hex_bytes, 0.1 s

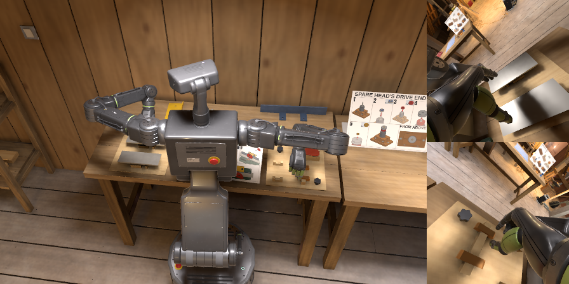R 367 1455 1177, 0 100 0, -14 0 -99, 17, tips 15 25 125, 15 69 126, 7 43 74, -10 40 66, -21 39 60. L -389 1366 1394, 0 100 1, 15 -1 99, 96, tips 15 13 123, 21 -106 124, 4 -106 125, -13 -107 122, -28 -104 102. Base. Camera 1501, -2 72 70, 100 3 0

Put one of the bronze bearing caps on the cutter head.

7FF7FD818800800800D08800800800800800800800800800800800800800800800800800800800800800000800800800800800800800800800800800800800800800800800800
